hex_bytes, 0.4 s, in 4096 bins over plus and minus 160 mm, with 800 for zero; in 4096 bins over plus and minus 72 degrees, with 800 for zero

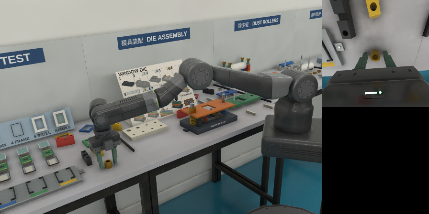R -248 583 958, 0 100 0, 84 0 54, 47. Base. Camera 600, -2 35 94, 100 7 0

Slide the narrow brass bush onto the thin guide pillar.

7FE80A7F5800800800FFD800800800
